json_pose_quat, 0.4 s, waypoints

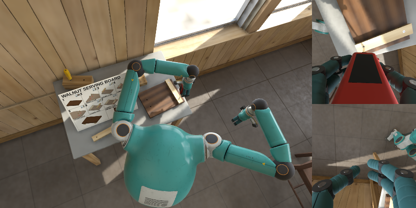R 277 -413 236, 0 0 -100, -62 78 -1, 13, tips 0 -16 145, 12 14 146, -12 14 146. L 440 -83 182, 1 -1 -100, 98 21 1, 35, tips 0 26 145, 12 -26 146, -12 -26 146. Base. Camera -177 120 1359, 39 -3 -92, 14 -99 9
{"right": {"position": [0.277, -0.413, 0.236], "rotation": [0.001, -0.331, 0.944, -0.003], "gripper": 0.013, "thumb": [0.000, -0.016, 0.145], "index": [0.012, 0.014, 0.146], "middle": [-0.012, 0.014, 0.146]}, "left": {"position": [0.440, -0.083, 0.182], "rotation": [0.006, 0.627, 0.779, 0.000], "gripper": 0.035, "thumb": [0.000, 0.026, 0.145], "index": [0.012, -0.026, 0.146], "middle": [-0.012, -0.026, 0.146]}, "base": [0.000, 0.000, 0.000]}

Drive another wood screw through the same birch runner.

{"right": {"position": [0.278, -0.414, 0.235], "rotation": [0.003, -0.331, 0.944, 0.003], "thumb": [0.000, -0.016, 0.146]}, "left": {"position": [0.440, -0.082, 0.166], "rotation": [0.005, 0.630, 0.777, -0.003], "gripper": 0.020, "thumb": [0.000, -0.007, 0.129], "index": [0.012, -0.001, 0.138], "middle": [-0.012, 0.000, 0.137]}}
